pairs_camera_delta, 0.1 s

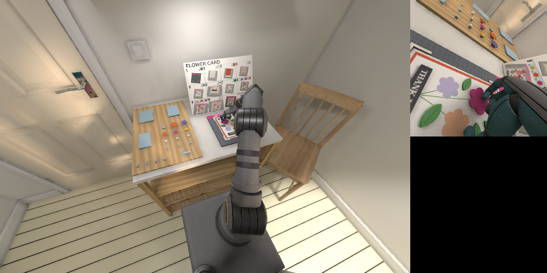R 142 -87 803, 8 65 75, -98 -10 18, 32, tips 13 9 91, 13 70 91, 6 37 63. Base. Head -18 50. Camera 579, 0 -64 -77

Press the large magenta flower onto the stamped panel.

position x=+3 y=+4 z=+4 rotation rx=+0.0 ry=+0.4 rz=-0.3 thumb thumb_x=+0 thumb_y=-1 thumb_z=+0 index index_x=+0 index_y=+0 index_z=+0 middle middle_x=+0 middle_y=+0 middle_z=+0 | base forward=+0 left=+0 turn_left=+0.0 | head pan=+0.1 tilt=+0.0
